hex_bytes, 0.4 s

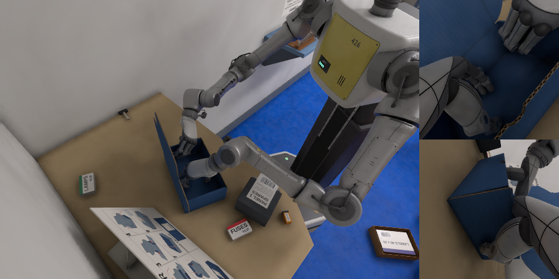R -95 785 577, -55 74 -39, 38 -20 -90, 4, tips 17 39 134, 25 58 133, 6 61 134, -11 64 131. L -17 796 464, -2 100 5, 100 2 5, 51, tips 13 -17 133, 25 -82 135, 6 -87 135, -12 -86 131. Base. Camera 814, 3 77 64, 100 -4 0

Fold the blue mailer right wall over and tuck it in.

83B7F18447F279B80AFFF7D966F8A981888F83B7FD85081B7FF84B8178008008008008008008848038388008007E2800800800800800800800800800800
